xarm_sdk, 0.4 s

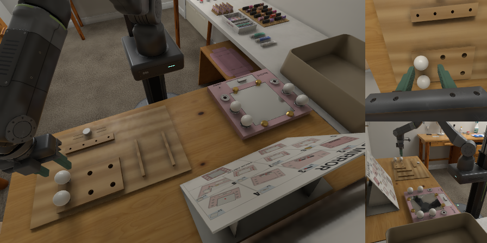R 565 -409 105, 0 0 -100, 2 100 0, 48. Base. Camera 858 -136 553, -56 19 -81, 36 93 -3
arm.set_servo_cartesian([565.3, -408.7, 105.1, 179.8, -0.1, 178.9])
arm.set_gripper_position(372)
base.move(0.0, 0.0, 0.0)

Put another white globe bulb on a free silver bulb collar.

arm.set_servo_cartesian([566.6, -422.7, 93.3, 180.1, 0.0, 178.8])
